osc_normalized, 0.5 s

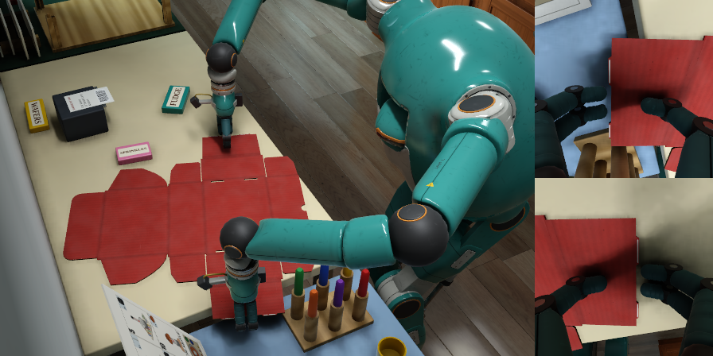R 484 -231 1, 1 9 -100, -11 -99 -9, 35, tips 0 -27 129, 12 26 130, -12 25 130. L 543 308 2, -2 -8 -100, -10 -99 8, 36, tips 0 27 129, 12 -26 130, -12 -26 130. Base. Camera 672 1051 1039, -17 -72 -67, -98 22 1

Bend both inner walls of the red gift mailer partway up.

[-0.025, 0.056, -0.008, 0.000, 0.000, 0.000, 0.43, 0.000, 0.000, 0.000, 0.000, 0.000, 0.000, 0.000, 0.006, 0.005, -0.024, -0.049, -0.005, 0.000, 0.000, 0.000, 0.44, 0.000, 0.000, 0.000, 0.000, 0.000, 0.000, 0.000, 0.000, 0.000, 0.000, 0.000, 0.000]
